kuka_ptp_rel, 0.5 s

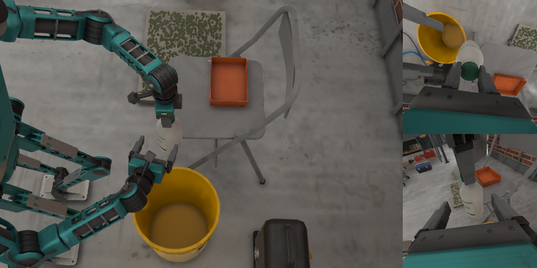R joints 21 11 -31 86 -105 55 -61, 478 55 685, 22 90 -38, 97 -24 0, 94. L joints 57 26 -57 85 -122 102 -133, 500 141 705, 0 0 -100, 0 100 0, 39. Torso joints 42. Camera 599 -463 1807, 0 45 -89, 100 3 2

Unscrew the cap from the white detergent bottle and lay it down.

R: PTP_REL {A1 0.60, A2 -2.01, A3 -0.85, A4 -3.81, A5 0.33, A6 -1.33, A7 -2.48}
L: PTP_REL {A1 -0.03, A2 -0.05, A3 -0.05, A4 0.07, A5 -0.01, A6 -0.01, A7 0.12}
L: GRIP(28.8)
